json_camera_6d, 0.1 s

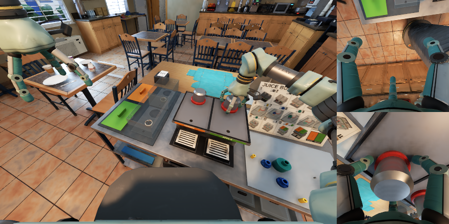R 337 -36 614, 0 70 72, -100 -2 2, 94, tips 0 -55 146, 48 27 147, -47 28 147. L -321 -89 335, 0 70 72, 100 -2 2, 142, tips 0 80 147, 69 -40 147, -69 -40 147. Base. Camera 615, 0 -69 -72
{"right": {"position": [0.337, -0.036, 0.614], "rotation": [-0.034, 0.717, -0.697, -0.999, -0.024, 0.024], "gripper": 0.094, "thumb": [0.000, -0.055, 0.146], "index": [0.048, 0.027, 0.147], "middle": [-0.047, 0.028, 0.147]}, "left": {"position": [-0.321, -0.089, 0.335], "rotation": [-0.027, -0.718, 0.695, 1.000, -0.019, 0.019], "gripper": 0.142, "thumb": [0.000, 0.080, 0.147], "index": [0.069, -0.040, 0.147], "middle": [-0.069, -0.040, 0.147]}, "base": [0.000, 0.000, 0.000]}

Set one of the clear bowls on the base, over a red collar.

{"right": {"position": [0.337, -0.062, 0.588], "rotation": [-0.034, 0.718, -0.695, -0.999, -0.025, 0.023], "gripper": 0.095, "thumb": [0.000, -0.055, 0.146], "index": [0.048, 0.028, 0.147], "middle": [-0.048, 0.027, 0.147]}, "left": {"position": [-0.321, -0.088, 0.334], "rotation": [-0.383, -0.663, 0.643, 0.924, -0.275, 0.267], "gripper": 0.122, "thumb": [0.000, 0.069, 0.147], "index": [0.059, -0.034, 0.147], "middle": [-0.059, -0.034, 0.147]}, "base": [0.000, 0.000, 0.000]}
